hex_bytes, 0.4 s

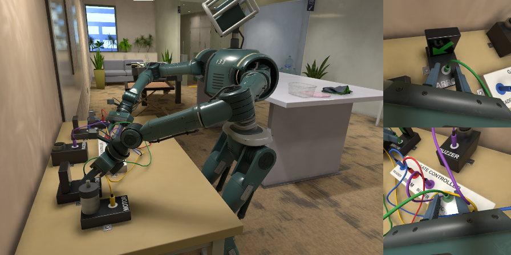R -342 409 1058, -30 70 -65, -91 0 42, 35. L -308 405 707, -72 70 7, 10 1 100, 35. Base. Camera 460, 1 32 95, 100 -2 0

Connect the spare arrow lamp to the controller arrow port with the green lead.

8137F7623800800800AEE8137F661B800800800AEE800800800
